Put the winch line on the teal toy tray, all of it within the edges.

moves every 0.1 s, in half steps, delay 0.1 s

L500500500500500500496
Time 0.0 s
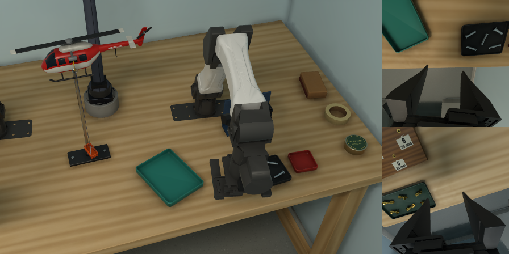C546 R384728405499600503598501518075 L530732431499600501598501518075

L488496496496506504500
L468492490490514510491
L450486484484522518500
L436478482478526522493
L430470482476530524500
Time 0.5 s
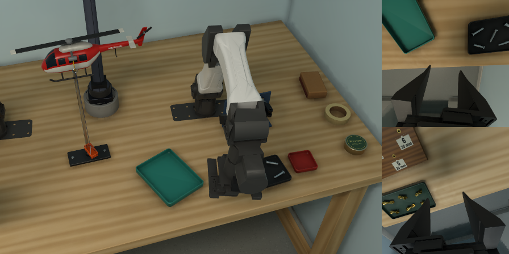C546 R384728405499600503598501518075 L524732429491600496599509509057

L428464484474532524494
L426462488474532524500
L428462492474532524494
L428460496476532524500
L430458498476532524494
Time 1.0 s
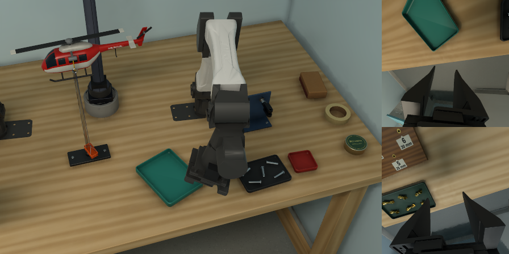C546 R384728405499600503598501518075 L508725426471594483595527483045

L430454502474532524500
L432452506474532524494
L432450508474532522500
L434450512474532522494
L434448516474534522500
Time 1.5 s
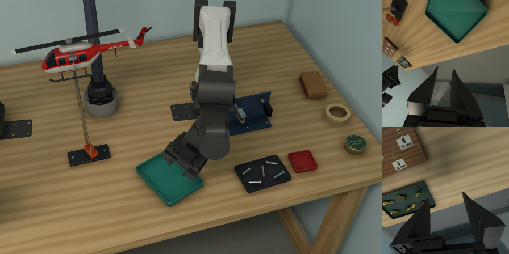C546 R384728405499600503598501518075 L493715426450583476582537456027

L436446520474534524494
L436444522474534524500
L438444526476532522494
L440444530476532522500
L442444532476532522500
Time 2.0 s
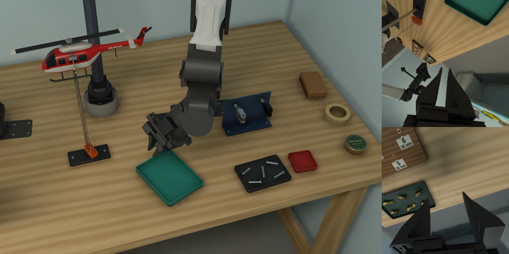C546 R384728405499600503598501518075 L479703430431568477561539431015

L446444534474532524500
L446444538474534524500
L446444540474534524500
L446446540474534524500
L448448542474532524500
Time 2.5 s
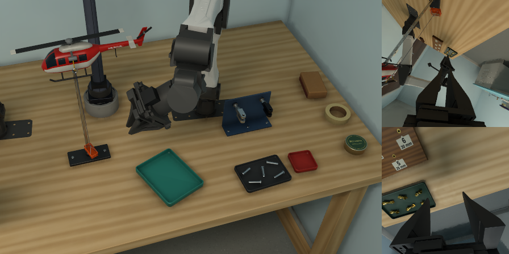C546 R384728405499600503598501518075 L466690438414549487532532411015

L452450546474532524500
L454452548476532524500
L456454546476534524500
L458458546474534524500
L462464546474532524500
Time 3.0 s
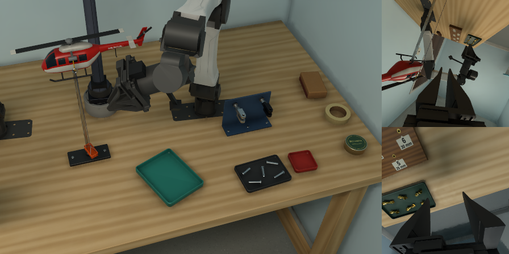C546 R384728405499600503598501518075 L456681446406534500507519402015

L464468544476530524500
L468474542478530522500
L474480536482526520500
L482488528486520516500
L488492522490514512500
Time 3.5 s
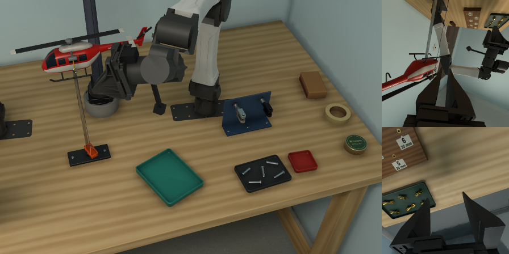C546 R384728405499600503598501518075 L449675453403520515485503401015

hold
hold
hold
L494492514498502500500
L490490520
L484484526498500500500
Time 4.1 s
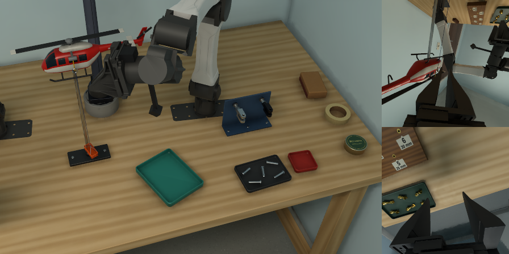C546 R384728405499600503598501518075 L447675455403517518482501402015

L480482526
L476482524
L474488520
L474492516
L476496512
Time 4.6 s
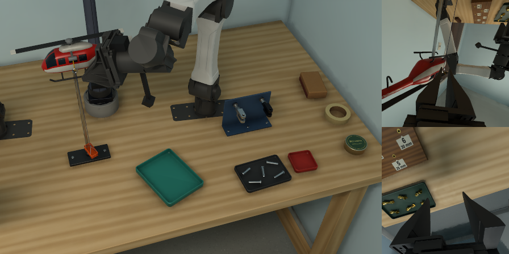C546 R384728405499600503598501518075 L443672460403518518481501402015

L482498508
L488500506
L492498504
hold
hold
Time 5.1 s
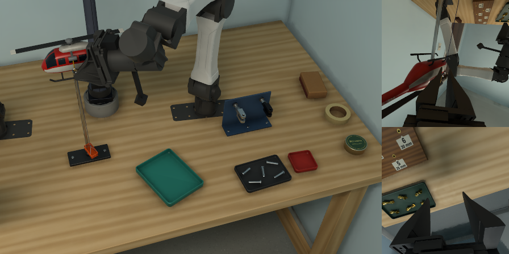C546 R384728405499600503598501518075 L439672461403518518481501402015

hold
L498494504
L496488502498500500497
hold
L498488500498500500497
hold
L496494500498500500497
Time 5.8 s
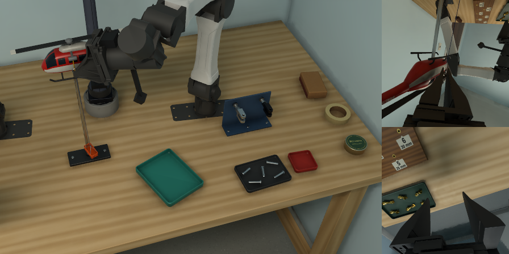C546 R384728405499600503598501518075 L439671461403518519481501402009

hold
L496492502498500502497
hold
hold
L496494502496502502506
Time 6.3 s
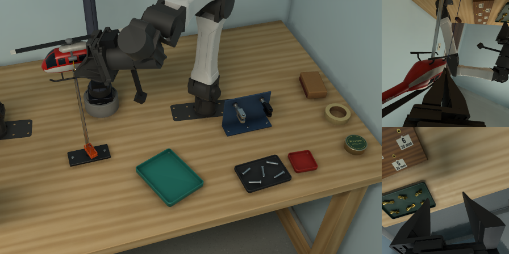C546 R384728405499600503598501518075 L439671461403518518482502402002

hold
hold
hold
hold
hold
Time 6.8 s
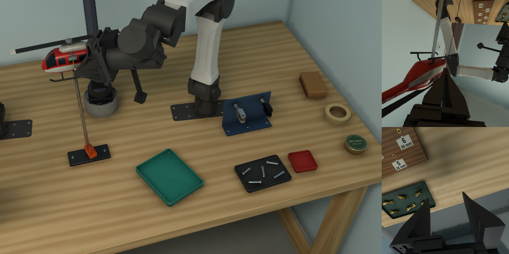C546 R384728405499600503598501518075 L439671461403518518482501402002

hold
hold
hold
hold
hold
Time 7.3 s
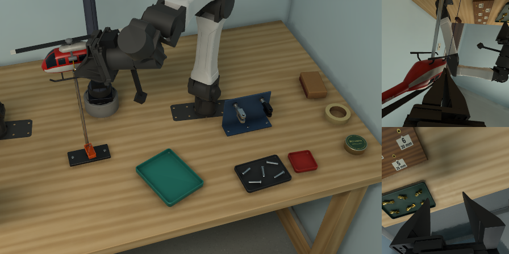C546 R384728405499600503598501518075 L439671461403518518482501402002

hold
hold
hold
hold
hold
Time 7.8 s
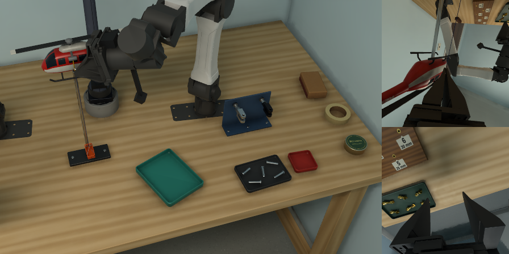C546 R384728405499600503598501518075 L439671461403518518482501402002

hold
hold
hold
hold
hold
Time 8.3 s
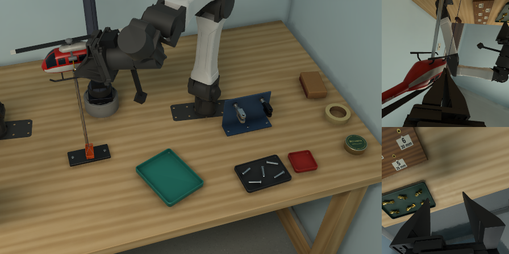C546 R384728405499600503598501518075 L439671461403518518482501402002

hold
hold
hold
hold
hold
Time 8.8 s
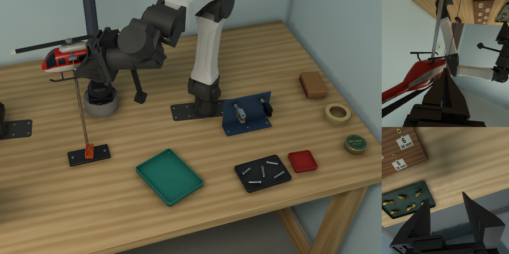C546 R384728405499600503598501518075 L439671461403518518482501402002

hold
hold
hold
hold
hold
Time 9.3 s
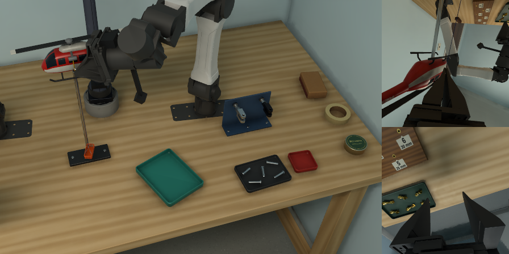C546 R384728405499600503598501518075 L439671461403518518482501402002

hold
hold
hold
hold
hold
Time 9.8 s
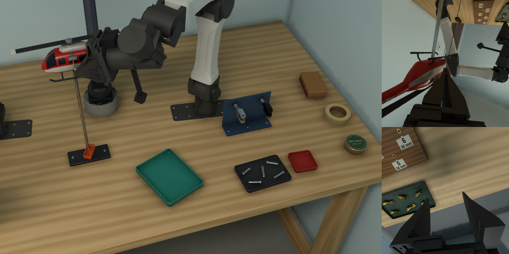C546 R384728405499600503598501518075 L439671461403518518482501402002

hold
hold
hold
hold
hold
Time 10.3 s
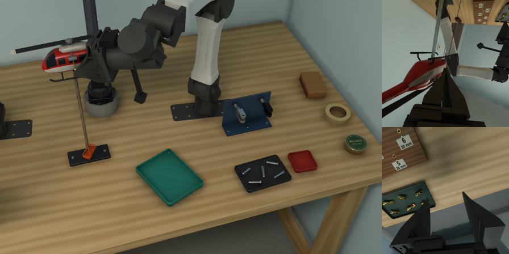C546 R384728405499600503598501518075 L439671461403518518482501402002

hold
hold
hold
hold
hold
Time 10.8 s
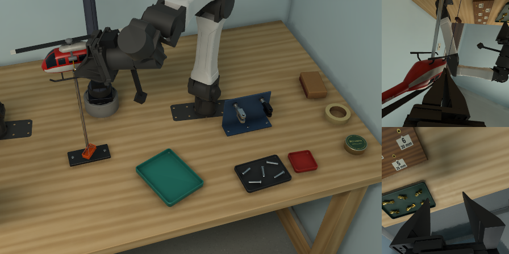C546 R384728405499600503598501518075 L439671461403518518482501402002

hold
hold
hold
hold
hold
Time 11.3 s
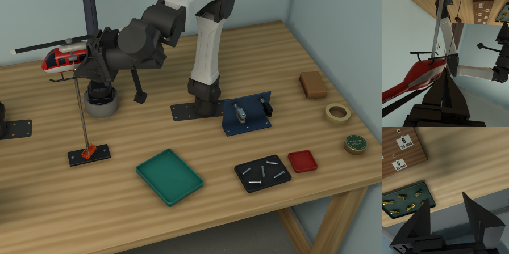C546 R384728405499600503598501518075 L439671461403518518482501402002

hold
hold
hold
hold
hold
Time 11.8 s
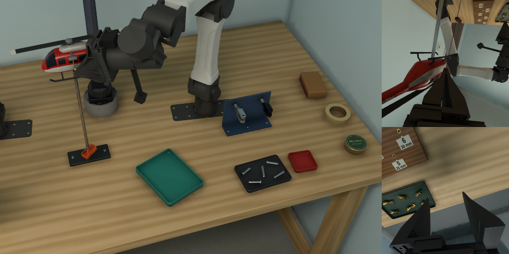C546 R384728405499600503598501518075 L439671461403518518482501402002

hold
hold
hold
hold
hold
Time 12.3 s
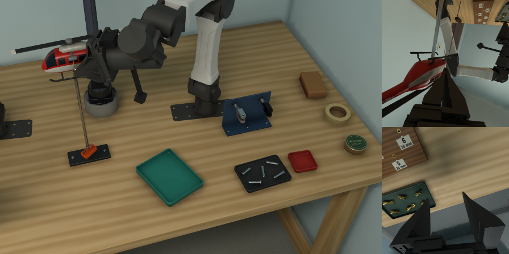C546 R384728405499600503598501518075 L439671461403518518482501402002

hold
hold
hold
hold
hold
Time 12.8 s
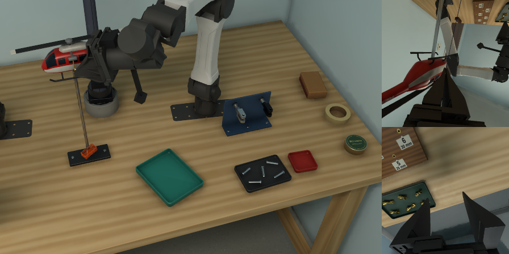C546 R384728405499600503598501518075 L439671461403518518482501402002

hold
hold
hold
hold
hold
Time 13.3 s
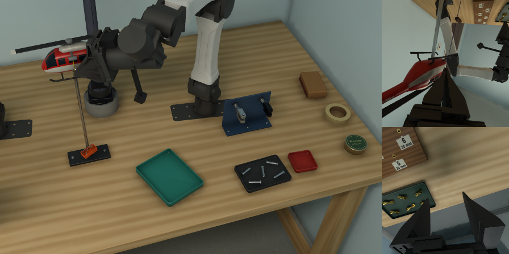C546 R384728405499600503598501518075 L439671461403518518482501402002

hold
hold
hold
hold
L500494496498502502500
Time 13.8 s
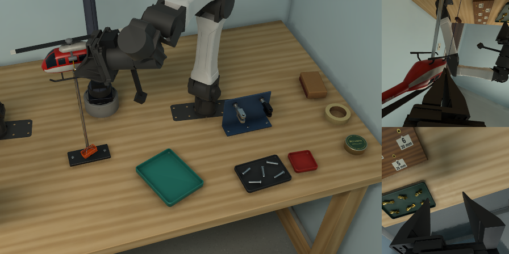C546 R384728405499600503598501518075 L439671461403518518482501402002

L504492492500500500500
L504490490
L504484486
L506482482498502502500
L506480480
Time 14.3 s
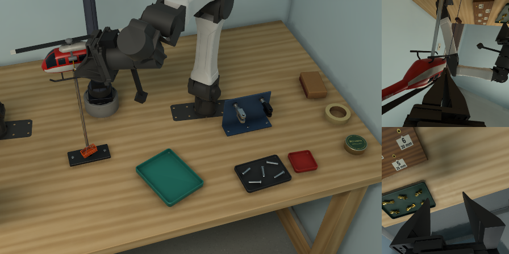C546 R384728405499600503598501518075 L439670459403519518483503402002

L508472470
L512464464
L526456466486494508500
L540450470478490510500
L550464478482488506506
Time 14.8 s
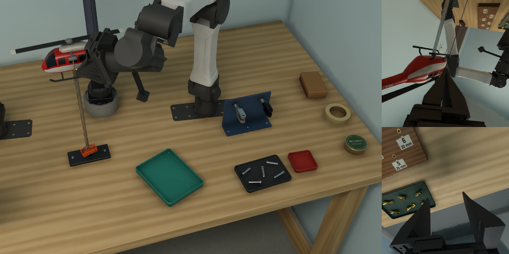C546 R384728405499600503598501518075 L441670458404520521480509402003

L550488496490488500500
L544498506496488496500
L546500506496484496500
L546504502496482494500
L548508502496480492500
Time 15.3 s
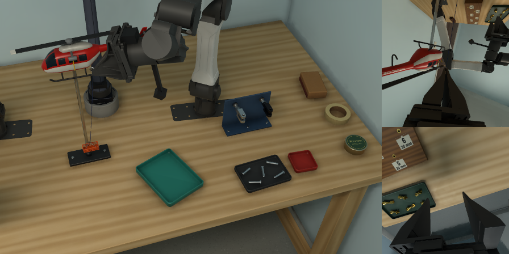C546 R384728405499600503598501518075 L451666455403521510491502400002

L546510502498478492500
L546510502498476492500
L544510502498478492500
L544508500496478492500
L544510500498478490500
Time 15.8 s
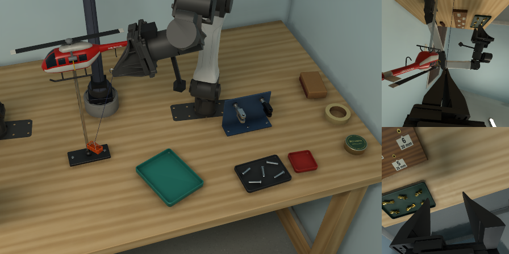C546 R384728405499600503598501518075 L461668455404527494507499400002

L542512502498478490500
L540512502498480490500
L540514502498482490500
L540512500498482490500
L538514502500482490500
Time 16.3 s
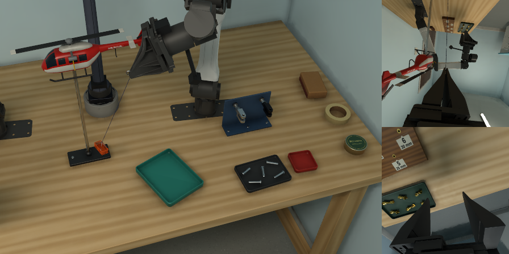C546 R384728405499600503598501518075 L470669455408533478521496402002

L536514502500484490500
L534514502500486490500
L534512502498486490500
L532510502498488490500
L530508502498488490500
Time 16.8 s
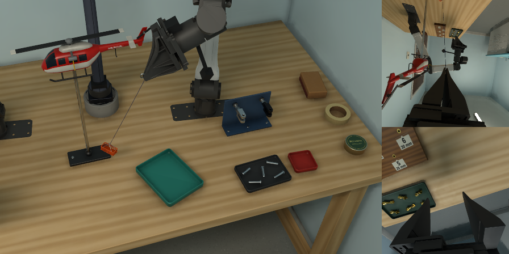C546 R384728405499600503598501518075 L478671455413538468532493406002

L526506502498488490500
L524498502496490492500
L520496502496492492500
L518496502496492492500
L512494504496494492500
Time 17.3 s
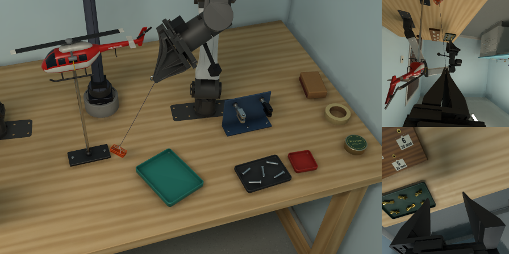C546 R384728405499600503598501518075 L483673455419543462538491408002

L508498502500494492500
L504500500502496492500
L500500500504496494500
hold
L500500500
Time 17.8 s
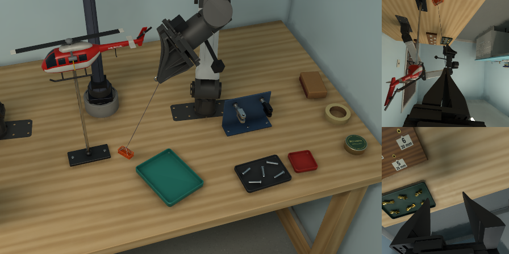C546 R384728405499600503598501518075 L484673455422548459541489410002

hold
hold
hold
hold
hold
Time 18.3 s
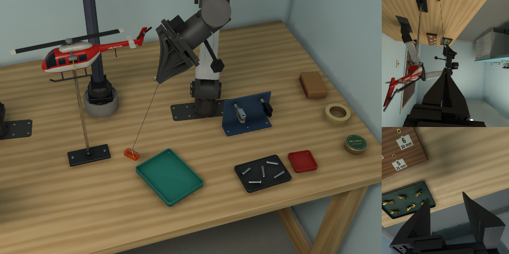C546 R384728405499600503598501518075 L484673455423548459541490410002

hold
hold
hold
hold
hold
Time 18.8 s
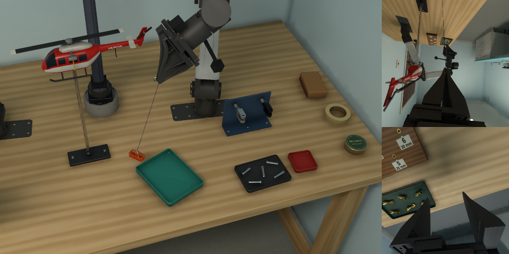C546 R384728405499600503598501518075 L484673455423548459541490410002

hold
hold
hold
hold
hold
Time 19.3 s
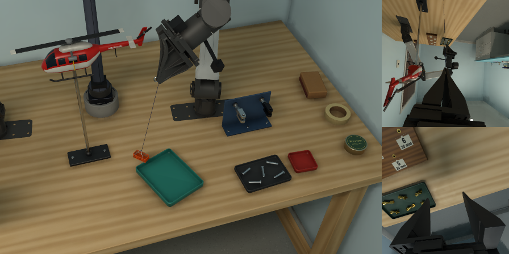C546 R384728405499600503598501518075 L484673455423548459541490410002

hold
hold
hold
hold
hold
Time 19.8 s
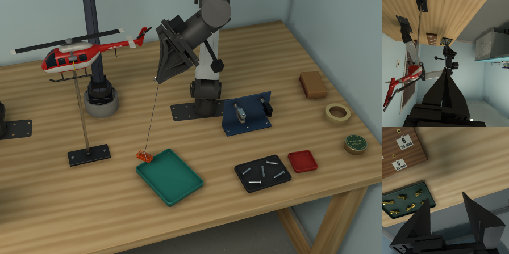C546 R384728405499600503598501518075 L484673455423548459541490410002

hold
hold
hold
hold
hold
